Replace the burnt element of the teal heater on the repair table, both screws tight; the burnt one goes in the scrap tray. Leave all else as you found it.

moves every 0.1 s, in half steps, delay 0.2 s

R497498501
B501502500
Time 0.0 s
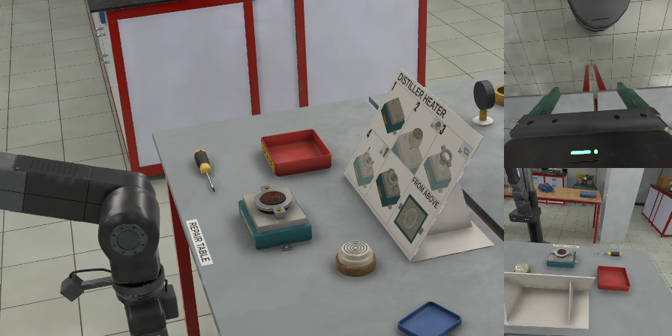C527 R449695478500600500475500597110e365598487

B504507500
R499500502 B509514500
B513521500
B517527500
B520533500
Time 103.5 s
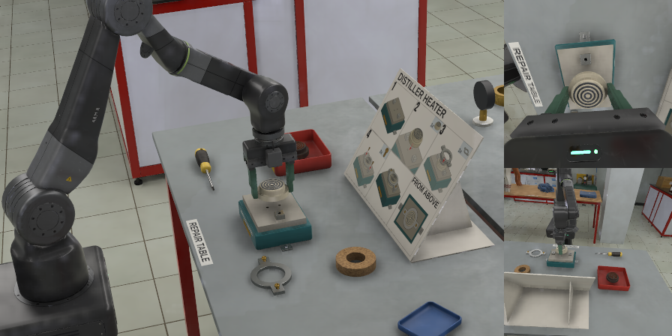C527 R493730663500600500597500524071e426611642

R497528501
R497528501
R497520501
R498518499
R499518502
R500510500
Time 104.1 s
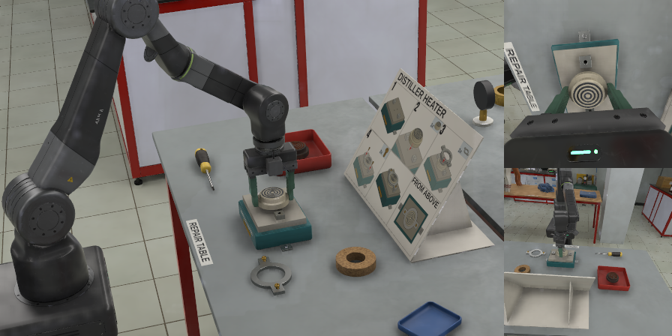C527 R492737663500600500597500524071e430613644

R497502501
hold
hold
R497502501500500500531
hold
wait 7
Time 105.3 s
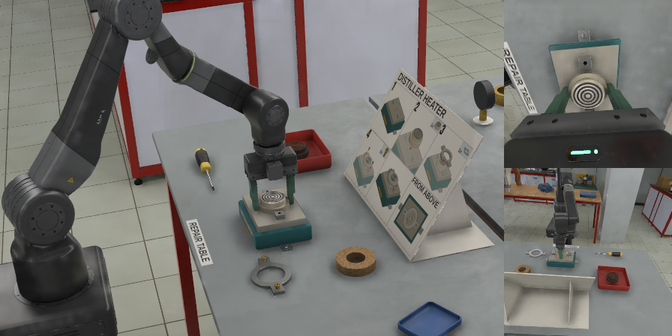C527 R493738663500600500597500524075e430614645

hold
R499488497
R498462496
R496440481
R496434453
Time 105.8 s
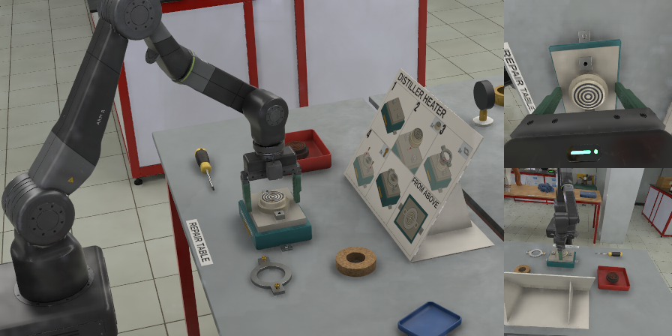C527 R492737663500600500597500524102e428613643

R493452425
R492478405
R490494394
R491498392
R491500392
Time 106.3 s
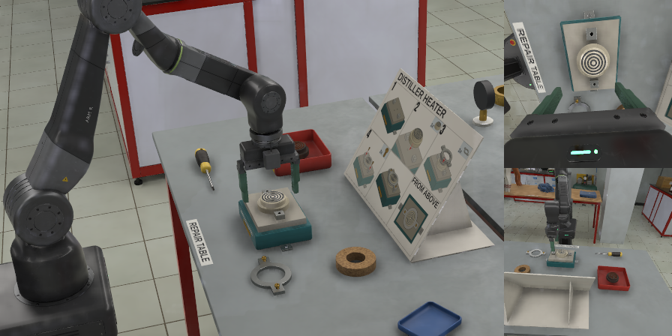C527 R491725646500600501597500524102e422606631

R490502391
R491520404498500499500
R493550425
R495568451
R497568476
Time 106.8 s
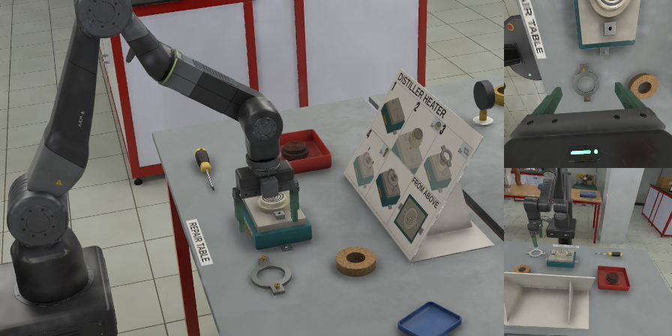C527 R490729618500600501597500524102e425606621

R497548493
R498520499
hold
hold
hold
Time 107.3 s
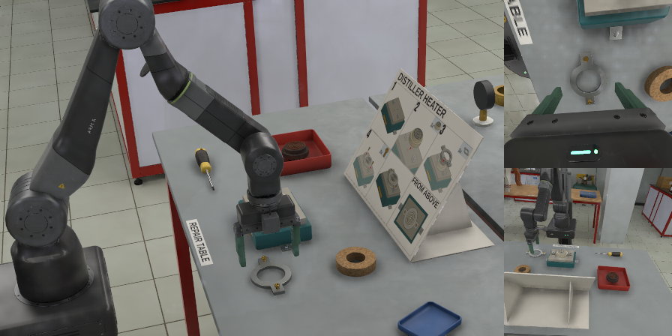C527 R489741613500600500597500524102e432610621

hold
R497524501
R498550499
R500552500
R500540500
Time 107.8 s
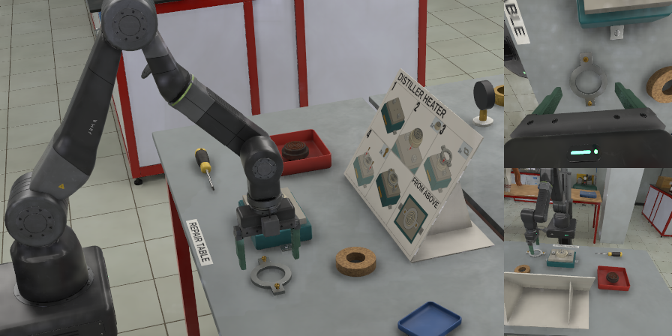C527 R489748613500600500597500524102e436612621

R497520501
R497506501
hold
R497498501500500500460
R498498499500500500460
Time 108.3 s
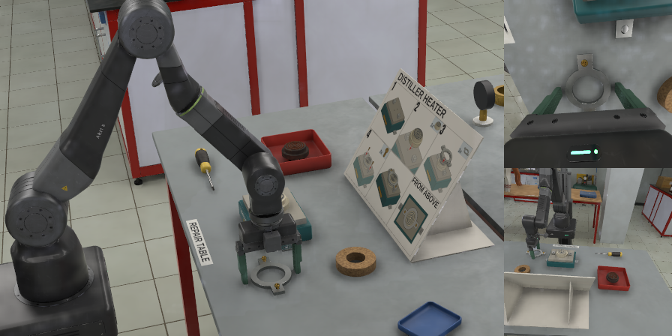C527 R489752613500600500597500524102e440615622

R498498499500500500460
hold
R497500501500500500460
R499500502500500500490
R499496502500500500490
R499482502500500500490
R497462501
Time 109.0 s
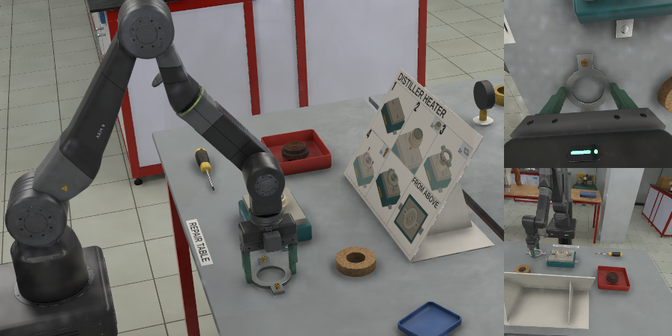C527 R489752613500600500597500524084e440615622

R499438502
R499418504
R500406510
R500406522
R501426549
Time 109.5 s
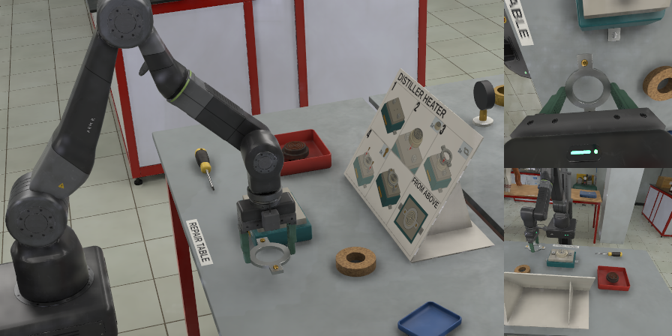C527 R490735614500600500597500524084e428607621

R505454578
R505478595
R507492599
R506498601
R506498601
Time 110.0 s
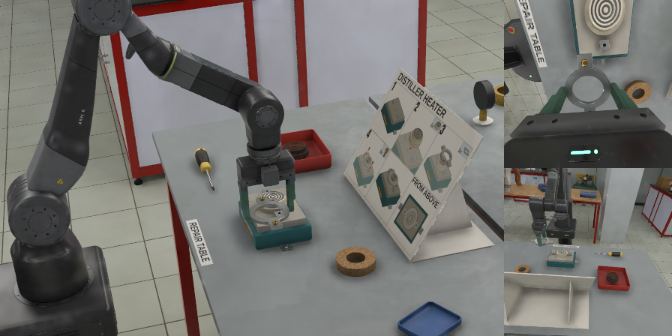C527 R491724635500600499597500524084e421605628

R504500600
R503504594
R502514572
R501522544
R501516520
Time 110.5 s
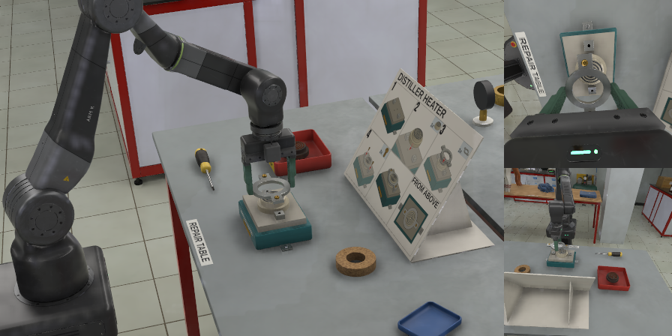C527 R492725660500600499597500524084e423608639

hold
hold
hold
hold
R498512499
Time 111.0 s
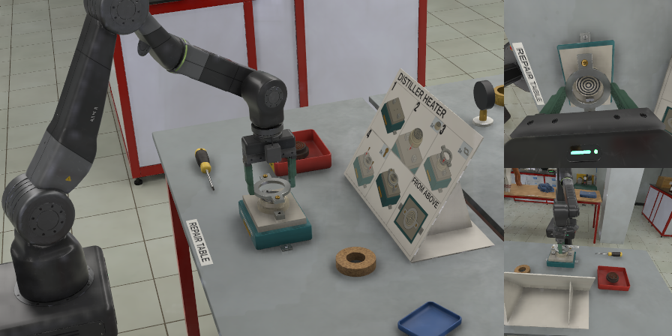C527 R492728663500600500597500524084e425610641

R501526498
R501528498
R498518499
R497514498
R498514499
hold
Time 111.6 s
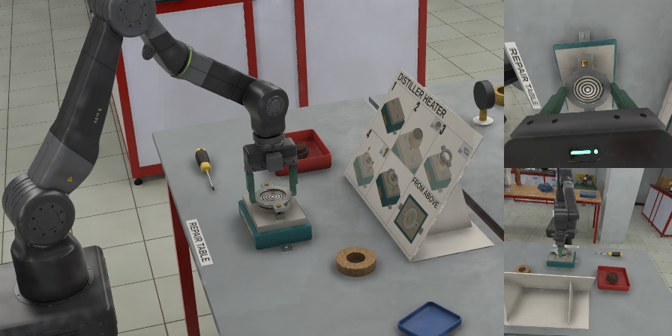C527 R493734663500600500597500524084e428612643

hold
R498502499500500500518
hold
hold
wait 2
R498498499
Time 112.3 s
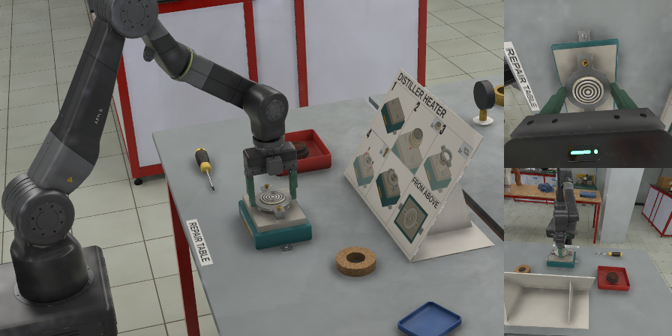C527 R493736663500600500597500524097e429613644

R498492499
R498470499
R495446504501494498464
R482442529504472501500
R468452561507446505500
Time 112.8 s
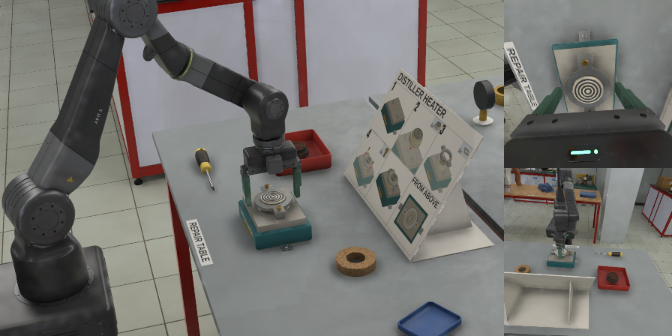C527 R493732663500600500597500525102e425610642

R458474583508424506500
R450490594510414507500
R445498598509410508500
R445498598508408510500
R446498596505408513500
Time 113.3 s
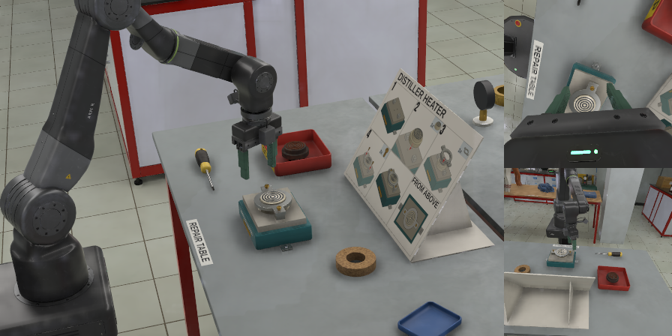C527 R482723683494600505564500576066e419609648

R446498594504410512500
R446498594501410513500
R447498592500408514500
R450498591498408513500
R449498589495410511500
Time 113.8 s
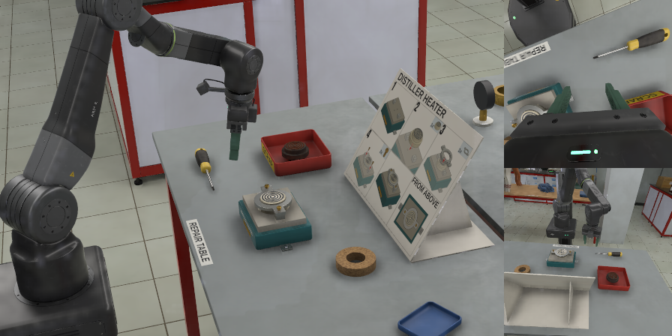C527 R466723712480598494474501597066e417617664

R450498587493410510500
R452498588493408510500
R455502590490408508500
R456510589489408505500
R460530579492412502500
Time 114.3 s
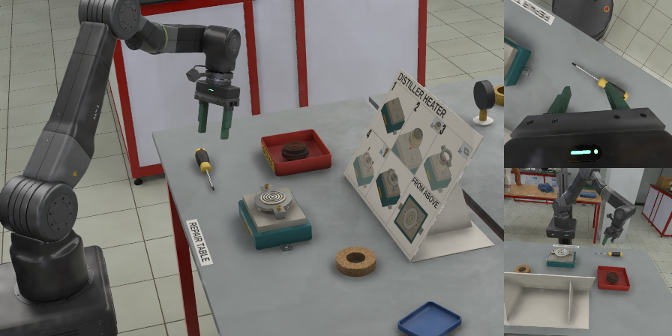C527 R454723734485595473413500550066e411630685

R465550566494420501500
R475558541497440501500
R486554520500462500500
R494532505501482498500
R497510501501494498500
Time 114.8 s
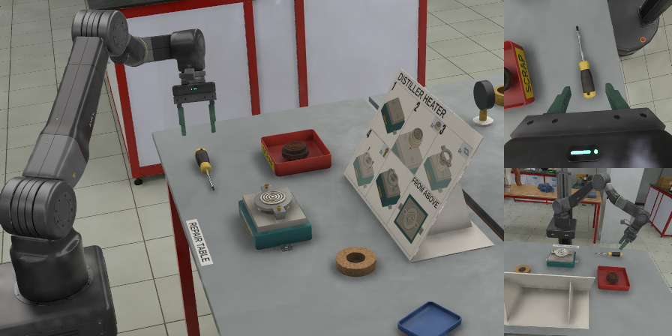C527 R445734752506593463402500482066e402643699

hold
hold
R503518492500502500489
R506540487
R507550483502504501500
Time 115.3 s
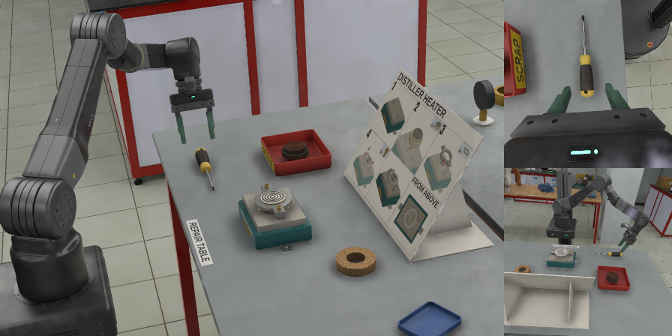C527 R445739752509593463403500477066e402644700

R507546483
R505536486
R501528488500500500460
R498514492500500500460
R501502496500500500466
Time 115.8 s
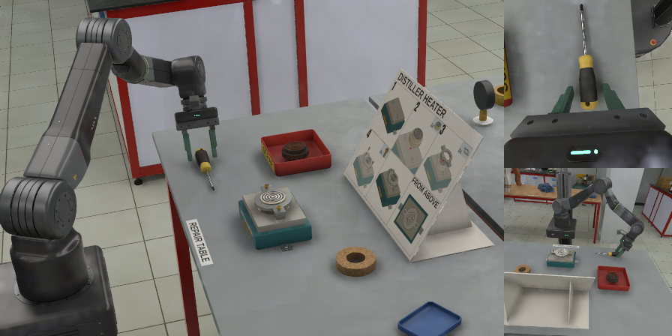C527 R447750749508593463402500479034e404647701

hold
R499498497
R497478498509498501500
R490454500518494502500
R482430502532490507500
R476418503543488512500
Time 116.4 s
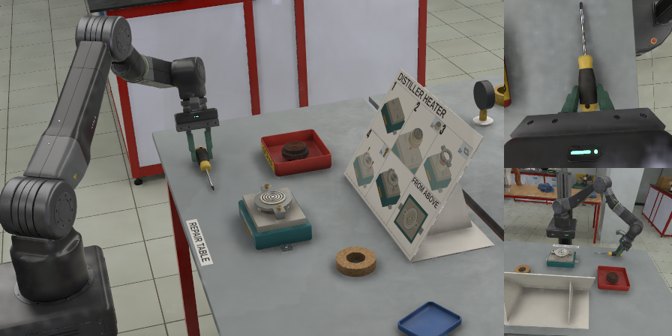C527 R446746749507595470403500477032e403641698

R478412497549486514500
R480416491550484515500
R483424486549484517500
R488432482550484519500
R494442474549484521500
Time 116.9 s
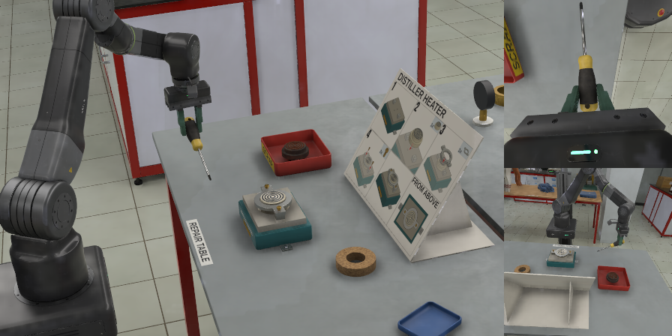C527 R441725748495599514407500464032e400617674

R498448467547486523500
R502454465546486524500
R508458464545484526500
R513464463545482526500
R517472461544482528500
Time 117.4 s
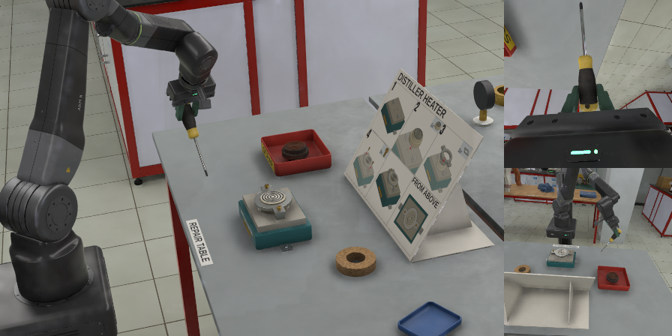C527 R441712740471580553413500451032e406607655

R523480460545484530500
R530486460545484530500
R533492462543484532500
R534500465541484533500
R530504470534486528500
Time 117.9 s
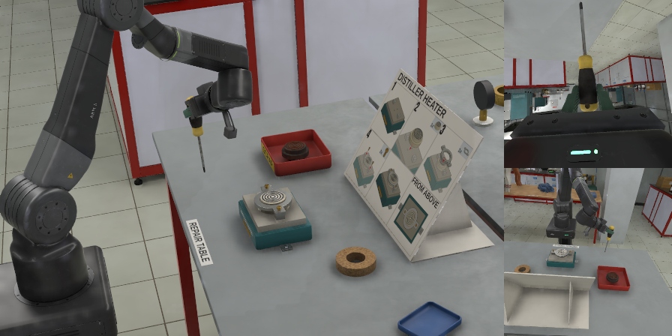C527 R448707730445542572421500439032e425614651

R524504475527490521500
R510500485514494512500
hold
hold
R498500499
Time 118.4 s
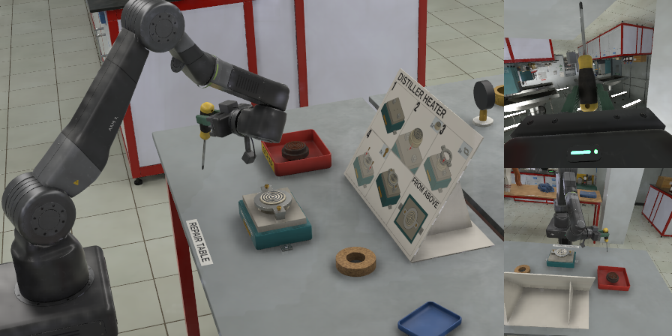C527 R453707725434518573426500433032e439624653

hold
hold
R504508491
R511518483
R515520481
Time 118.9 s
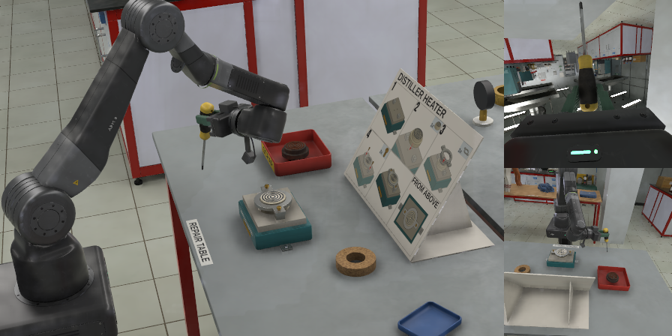C527 R453708725434518573426500433032e440624653

R515516481
R519512476498500496500
R522510471495500494500
R520514470488500489500
R521518473483500486500
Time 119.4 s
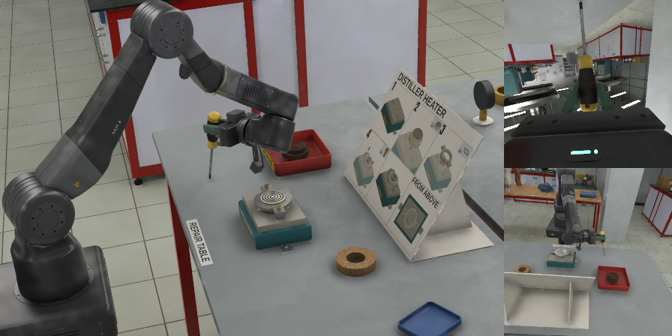C527 R459712718434519573426500433032e444627651

R519518479481500482500
R514512483482500483500
R514512480481500482500
R514514480478500483500
R512512482478500483500
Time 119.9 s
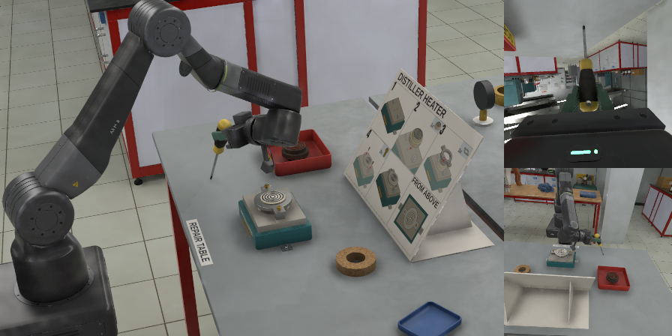C527 R464715713437536569426500433032e442624648

R512512482479500481500
R512512482479500481500
R511512483481502482500
R514514483478502480500
R514514483478500480500
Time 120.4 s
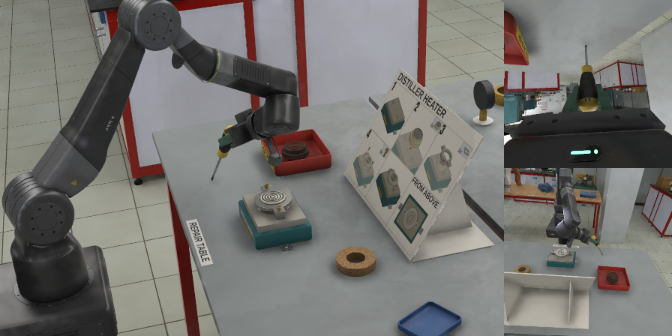C527 R468718709444554562426500433032e438620647

R513512485478500480500
R511512483478500480500
R510510485478500480500
R510510485479500481500
R507506490486500488500
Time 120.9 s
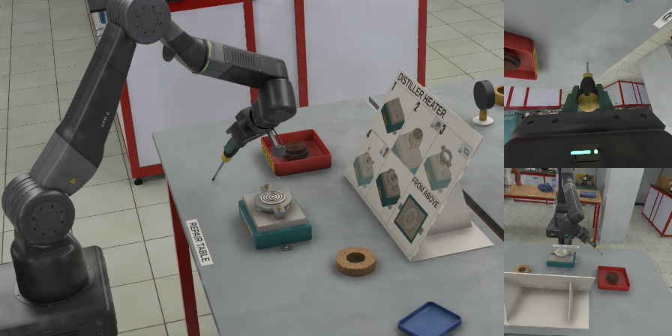C527 R471721705454573551426500433032e432617648

R501496496493500493500
R500464500491496492500
R501426503486488488500
R509398501484474484500
R519390496485462480500
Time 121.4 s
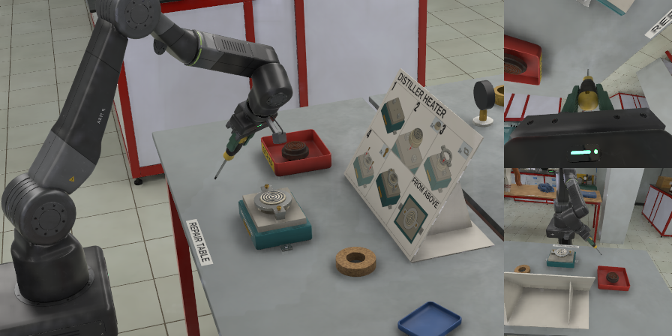C527 R473714705460582541429500430031e426613647

R528394480482448473500
R532404461481438468500
R533424445484432463500
R532444432490430462500
R533466416496424463500
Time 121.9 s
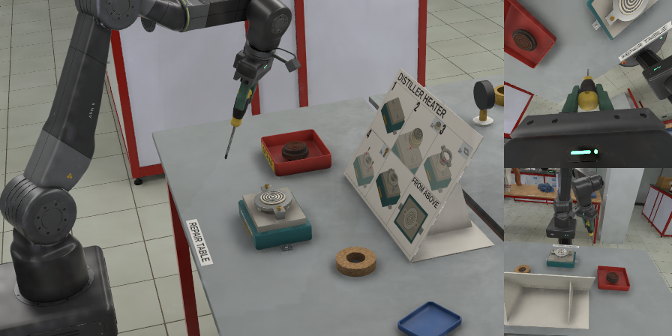C527 R481686696476597507478501402031e418609647

R534482407498422467500
R529492415501432474500
R521498434504448481500
R510500464502472489500
hold
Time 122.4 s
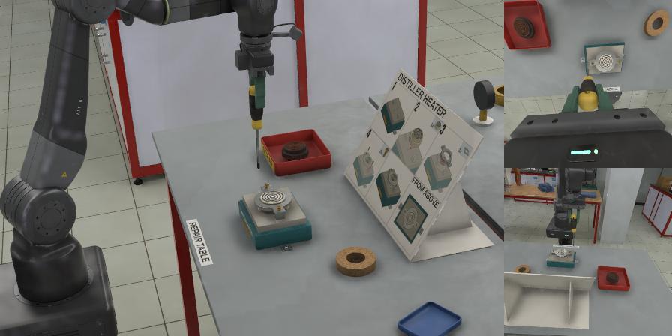C527 R489683677498600500534500406031e409602637

R498500499500498500500
hold
hold
R500518500
R502538501
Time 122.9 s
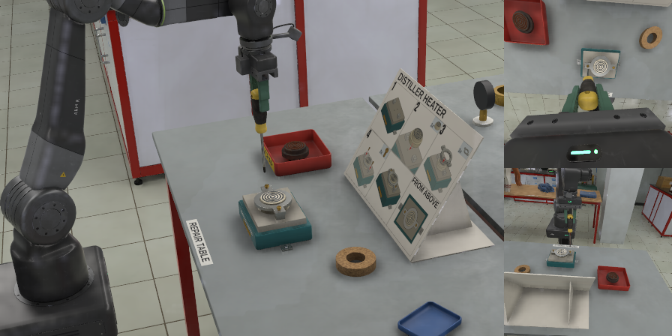C527 R489683676500600500538500407031e409602636

R502538501
R498528499
R497522498
R498520499500508500500
R499512497500550500500
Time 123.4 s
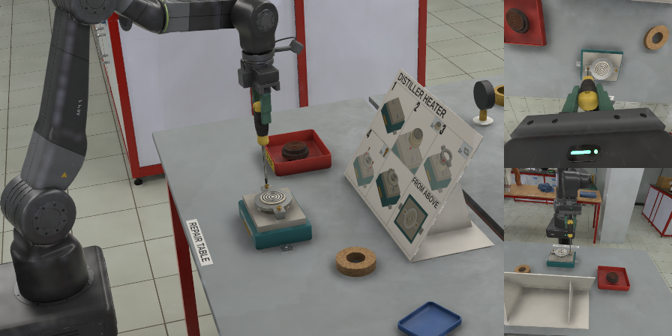C527 R490692676500600500538500407031e411603638

R498512496499594502500
R498512496499614502500
R498510496501620503500
R496510495501620503500
R495510497501620503500
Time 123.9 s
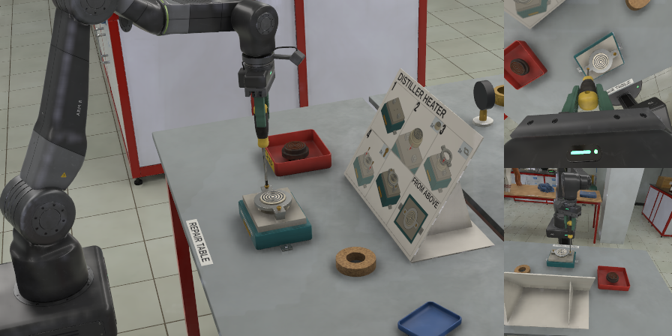C527 R490692675500600501449500414031e411603638

R494510498499620502500
R496510499501620503500
R496510499501620503500
R494510501502620501500
R494510501502618501500
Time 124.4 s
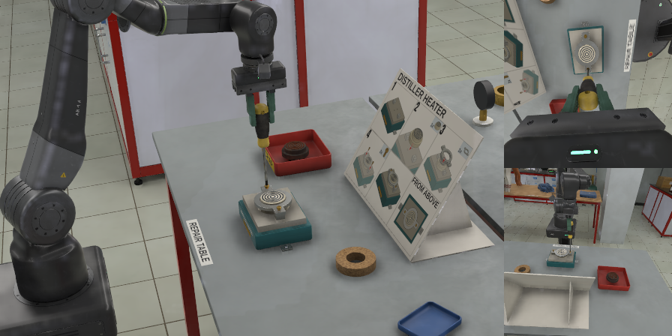C527 R489692675500600501400500497031e411603637

R496510502502618501500
R496510502502620501500
R496510502502620501500
R498510503502620501500
R499510502502620501500
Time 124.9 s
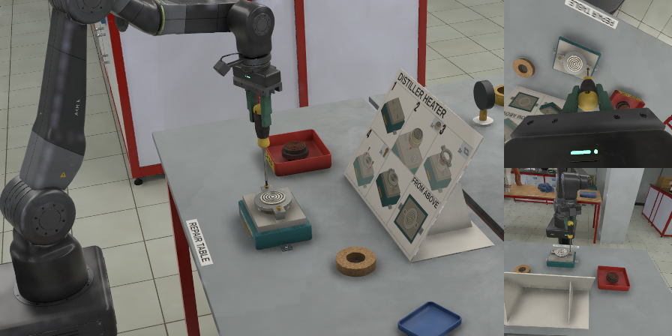C527 R488692675501600500454500589031e410602637

R501510503502620501500
R501510503502620501500
R501510503502620501500
R500510500503620499500
R502510501502620501500
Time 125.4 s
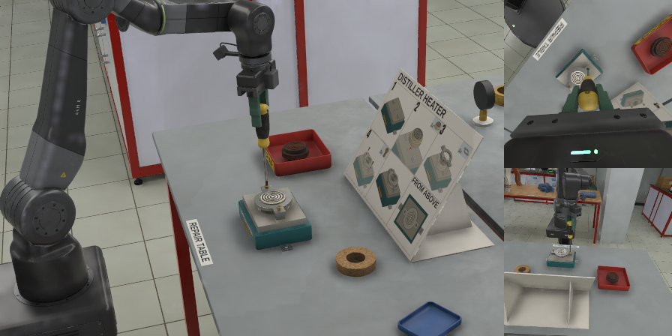C527 R489692676501600500560500580031e410603638

R502510501500620500500
R503510499500618500500
R501510498500618500500
R502510497502620501500
R502510497500612500500
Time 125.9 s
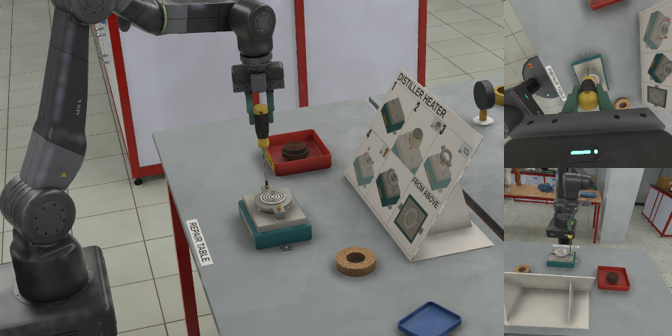C527 R489692676500600500598500482031e411603638

R499510497500570500500
R498510499500526500500
hold
hold
R500498500
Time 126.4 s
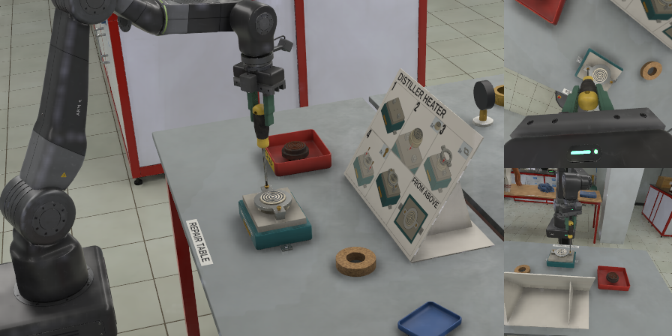C527 R490692676500600500575500434031e411603638

R500490500499492502500
R497488501500452500500
R496492499501410498500
R494496498500392500500
R494498498500388500500
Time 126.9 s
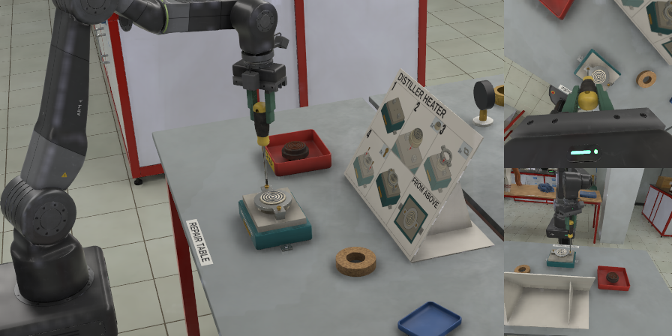C527 R490691677500600500593499464031e410603638

R497498498500388500500
R495498497500388500500
R495498497500386500500
R495498497500386500500
R498498496500388500500
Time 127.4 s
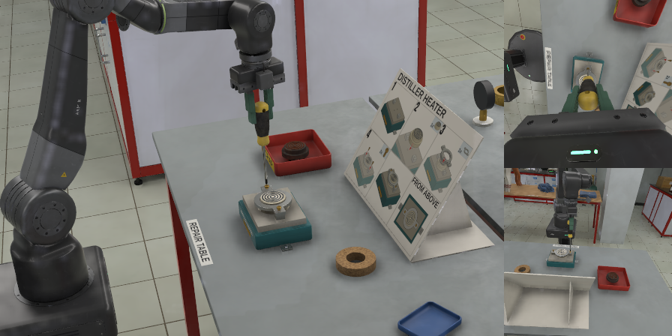C527 R489691676501600500577500564031e410602637

R498498496500388500500
R499498494501386498500
R497498493501386498500
R499498494500386500500
R499498497498386499500
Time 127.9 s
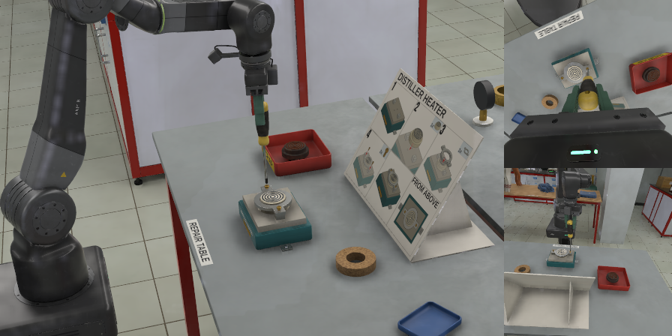C527 R489691675501600501481499598031e409602637

R499498497498388499500
R499498497500388500500
R501498496500386500500
R502498497501386498500
R501498498501388498500
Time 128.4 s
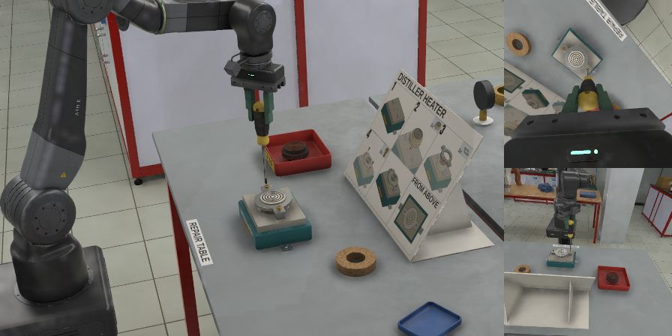C527 R489691675499600501405499530031e410602637

R501498498500388500500
R500498500498386499500
R500500500501394498500
R500508500501434498500
R498514499500484500500
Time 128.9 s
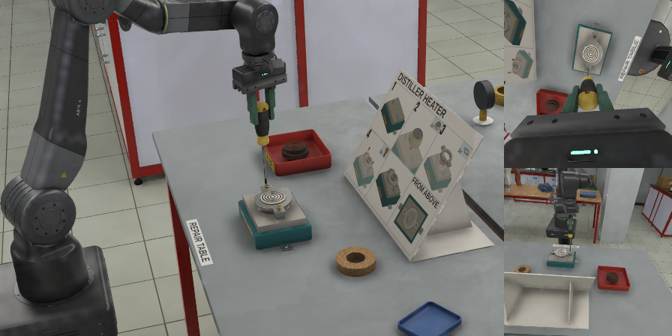C527 R490691675499600501426500433031e411603637

R497510498500544500500
R495506497500590500500
R495506497502610501500
R496506499501616503500
R496506499501616503500
